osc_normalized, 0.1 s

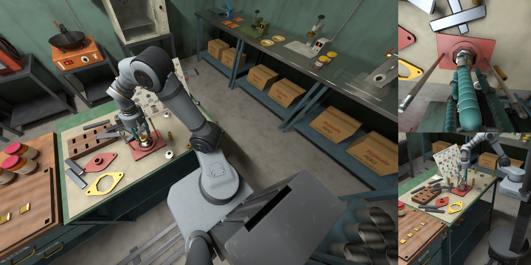R 505 174 112, 0 8 -100, 75 -66 -5, 54. Base. Camera -1 129 746, 46 -31 -83, -56 -83 0

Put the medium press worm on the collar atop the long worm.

[-0.002, -0.002, 0.101, 0.000, 0.000, 0.000, 0.15, 0.000, 0.000, 0.000]
